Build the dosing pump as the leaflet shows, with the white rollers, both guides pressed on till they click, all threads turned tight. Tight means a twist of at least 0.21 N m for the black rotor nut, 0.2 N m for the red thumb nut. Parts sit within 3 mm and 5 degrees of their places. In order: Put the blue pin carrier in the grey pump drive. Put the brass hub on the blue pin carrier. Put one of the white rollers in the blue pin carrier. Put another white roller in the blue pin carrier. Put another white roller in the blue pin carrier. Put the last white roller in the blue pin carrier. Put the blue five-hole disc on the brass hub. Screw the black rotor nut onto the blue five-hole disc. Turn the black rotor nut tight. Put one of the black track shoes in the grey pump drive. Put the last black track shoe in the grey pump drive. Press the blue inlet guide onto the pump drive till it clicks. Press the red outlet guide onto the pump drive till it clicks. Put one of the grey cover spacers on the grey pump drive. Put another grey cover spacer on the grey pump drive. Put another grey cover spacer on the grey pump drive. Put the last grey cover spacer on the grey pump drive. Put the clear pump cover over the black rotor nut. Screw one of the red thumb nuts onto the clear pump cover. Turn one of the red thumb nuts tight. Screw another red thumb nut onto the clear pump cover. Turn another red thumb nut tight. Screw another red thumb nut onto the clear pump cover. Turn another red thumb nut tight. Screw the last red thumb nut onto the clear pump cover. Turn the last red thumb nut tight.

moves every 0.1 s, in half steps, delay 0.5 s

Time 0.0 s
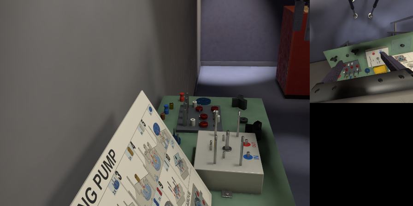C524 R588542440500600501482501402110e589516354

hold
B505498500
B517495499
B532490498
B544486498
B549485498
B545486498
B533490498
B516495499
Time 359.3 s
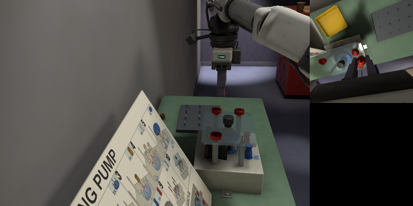C524 R540580440500600500525500597024e564533355

R506538432
R506540453498498499500
R504530468
R502516483
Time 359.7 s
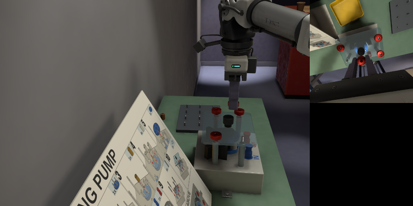C524 R543580417500600500522499598024e580535338

hold
hold
hold
R500502500
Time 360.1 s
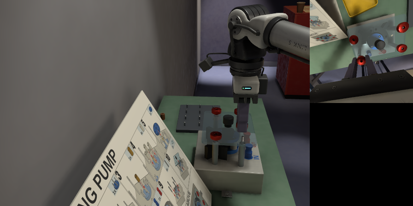C524 R544587403501600500520500598024e592541328

R500506500501498502500
R501508502
R501508502
R498508501
R498510501
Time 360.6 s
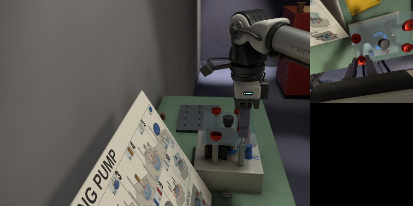C524 R544588402501600500520500598024e594542327

R500510500
R500514500
R500510500
hold
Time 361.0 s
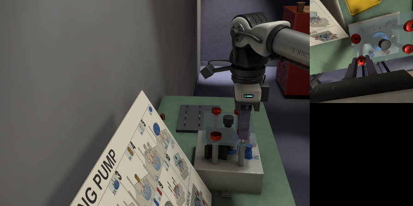C524 R544590402500600500519500598024e594543327

hold
R499504502500544500500
R499504502500586500500
R499504502500602500500e497512497
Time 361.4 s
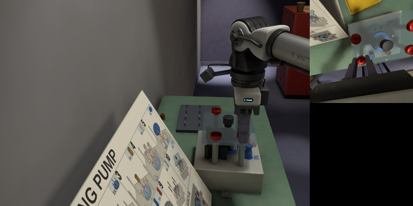C524 R544592402500600500519500598024e594544327

R498504501500604500500e499506498
R498504501500606500500e498510499
R498504501500606500500e502498499
R498504501500604500500
R498504501500604500500e500500500
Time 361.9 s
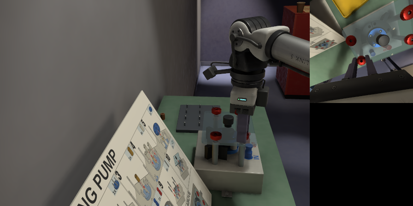C524 R544592402500600500547500588024e593547326

R498504501500606500500e502496499
R498504501500606500500
R498504501500604500500e502498499
R498504501500604500500e501494502
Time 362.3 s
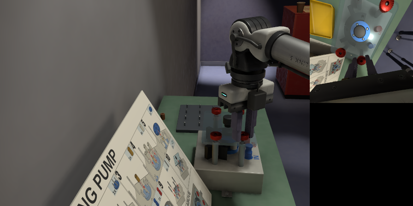C524 R545592402500600500595500531024e593547326

R496504501500606500500e496506501
R496504501500606500500e500498500
R496504501500604500500
R496504501500604500500e498502501
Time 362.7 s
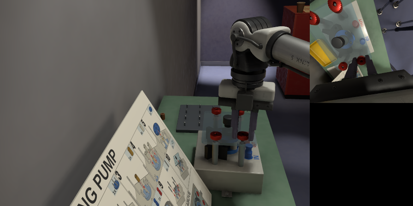C524 R545592402500600500590500457024e593548326

R496504501500606500500e499496502
R496504501500606500500
R496504501500604500500
R497504503500598500510
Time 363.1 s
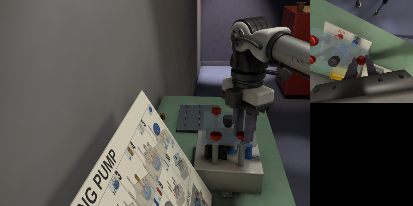C524 R545592402500600500544500410024e593547326

R497504503501562502509
R497504503501524502500
hold
hold
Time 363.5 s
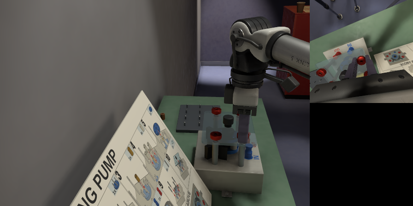C524 R545592402500600500460500408024e593549326

hold
hold
hold
hold
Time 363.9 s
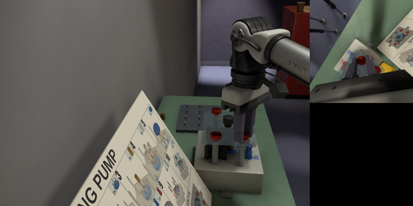C524 R545592402500600500423500436025e591553326

hold
hold
R500500500500454500500
R500500500500408500500e512464499
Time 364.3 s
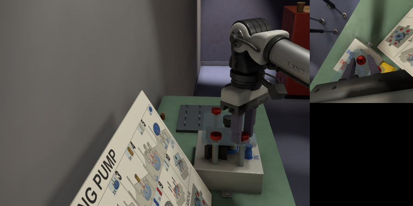C524 R544592402500600500423500436033e591554326

R500500500500390500500
R500500500500388500500
R500500500502386499500
R500500500502386499500e518454504
R500500500500388500500
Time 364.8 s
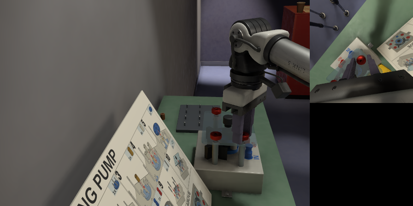C524 R544592402500600500440500420033e591552326

R502498499500388500500
R500500500500386500500
R500500500500386500500e505482503
R500500500500388500500e502492501
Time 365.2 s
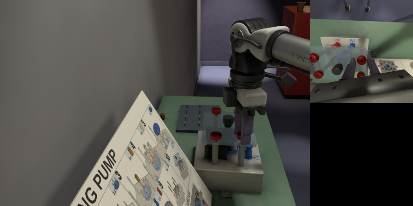C524 R544592402500600500518500402033e594544327

R500500500502388499500e499508498
R500500500500386500500e502496501
R500500500500386500500e499504498
R500500500500388500500e502496499
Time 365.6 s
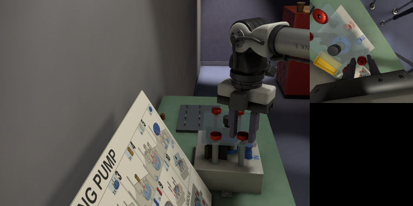C524 R544592402500600500585500448033e597533328

R500500500500388500500e499504498
R500500500500386500500e502496501
R500500500500386500500e499506498
R500500500500388500500e502496501
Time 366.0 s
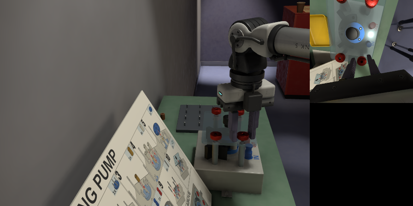C524 R544592402500600500596500528033e597533328

R500500500500388500500e498504501
R500500500498386501500e501494502
R500500500500386500500e499504498
R500500500500388500500e501496502
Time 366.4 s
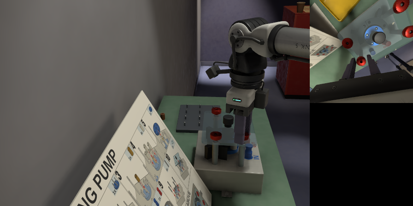C524 R544592402500600500543500590033e598533328

R500500500500388500500e499504498
R500500500500386500500e501496502
R500500500500386500500e499504498
R500500500500388500500e501494502
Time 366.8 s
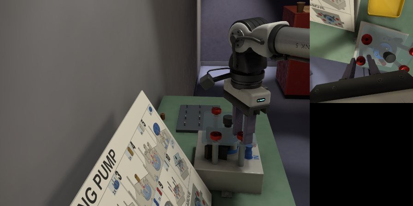C524 R544592402500600500462500593033e598533328

R500502500500396500500
R500500500499434498500
R502500499499474498500
R500500500
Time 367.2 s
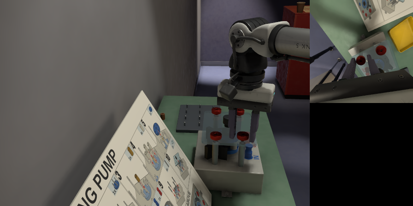C524 R544592402500600501406500534033e598533328

R500500500500500500467
hold
hold
hold
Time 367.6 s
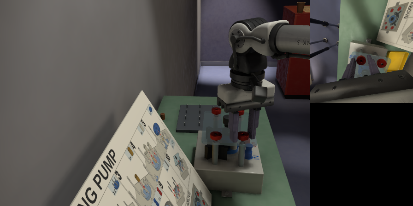C524 R544592402500600500403500474033e599529329

hold
hold
hold
hold
R500500500500548500500
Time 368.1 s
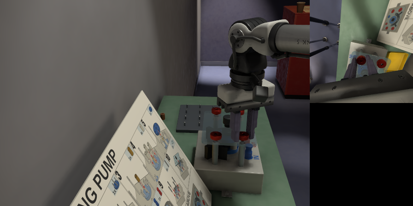C524 R544592402500600500404500474025e599529329

R500500500501594502500e487546489
R498500501501612502500
R498500501500612500500
R498500501501612502500
R496500499501612502500e486550494
R496500499500614500500
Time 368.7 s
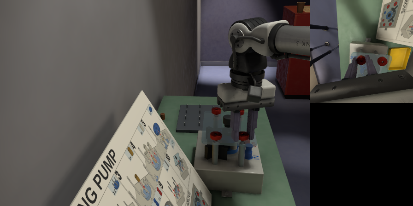C524 R544592402500600500400500497024e598530329

R496500501502614501500
R496500501502612501500e499510498
R496500501500612500500
R494500502500612500500e496508499
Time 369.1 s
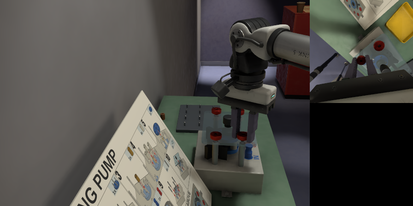C524 R545592402500600500430500572024e595540327

R494498502502614499500e500498500
R495498504502614501500
R495498504502612501500e501494502
R497498503502612501500e501496502
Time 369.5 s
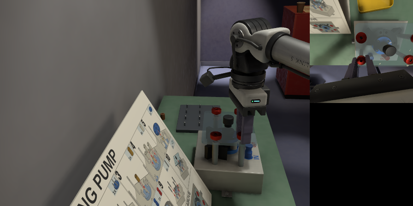C524 R545592402500600500506500600024e593547326

R497498503502614501500e502494501
R497498503502614499500e500500500
R497498505502614499500
R497498505502614499500e497498503
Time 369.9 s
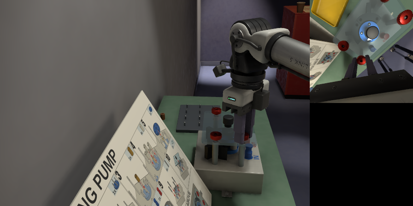C524 R545592402501600499578500562024e592548326

R499498504502612499500e500498500
R499498504500612500500e501490502
R499498504500614500500e499494502
R499498504502614499500e497500503
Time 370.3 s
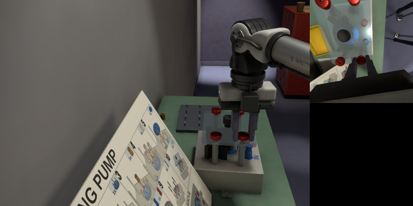C524 R545592402500600500599500484024e593547326

R499498502500614500500e502494499
R501498502500614500500
R501498502500612500500
R501498502500612500500
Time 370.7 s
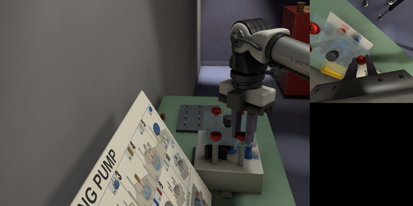C524 R544592402500600500554500416024e593548326

R501498502500606500510
R500498500500568500508
hold
hold
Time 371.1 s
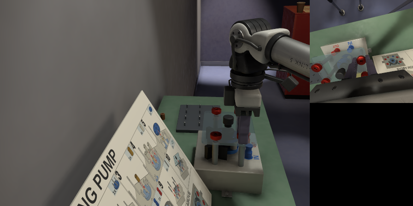C524 R544593402500600500484500401024e593549326

hold
hold
hold
hold
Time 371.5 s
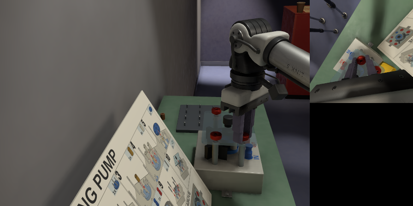C524 R544593402500600501423500436024e590556326

R500500500500454500500e506476500
R500500500500408500500
R500500500500388500500
R501500502500388500500
R500500500500388500500
R500500500500388500500
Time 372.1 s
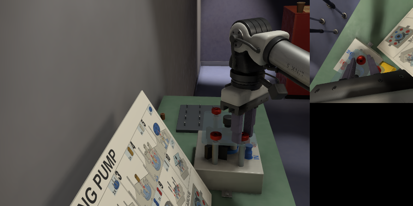C524 R544592402500600500423500436032e590556326

R500500500502386499500
R500500500502386499500e518452505
R500498500500388500500
R500498500500388500500
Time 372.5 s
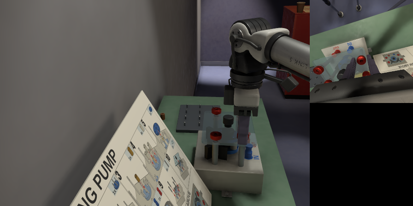C524 R544592402500600500487500401032e593547326

R501500502500386500500e506486500
R500500500500386500500e502494501
R500500500500388500500e499504498
R502500499500388500500e504496499
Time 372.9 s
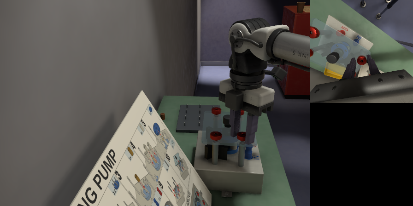C524 R544592402500600500565500424032e596538327

R500500500500388500500e499506498
R500500500500386500500e502496501
R500500500500386500500e499504498
R500500500500386500500e502496499
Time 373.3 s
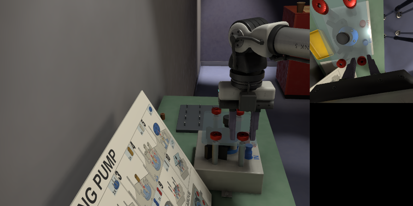C524 R544592402500600500600500497032e597533328

R500500500500388500500e498504501
R500500500498388501500e501496502
R500500500500388500500e498504501
R500500500500386500500e502496499
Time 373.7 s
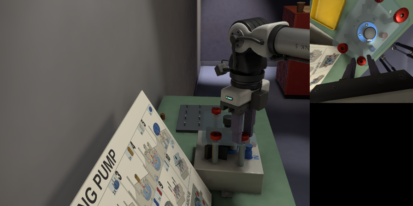C524 R544592402500600500569500572032e598533328

R500500500500386500500e499504498
R500500500500386500500e501496502
R500500500500388500500e498504501
R500500500500388500500e502494501
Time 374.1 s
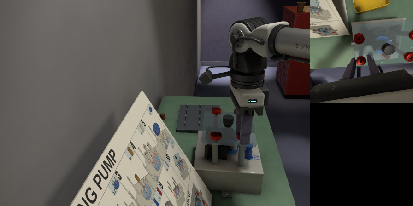C524 R544592402500600500493500600032e598533328

R500500500500388500500
R500500500499394498500
R500500500499432498500
R500500500
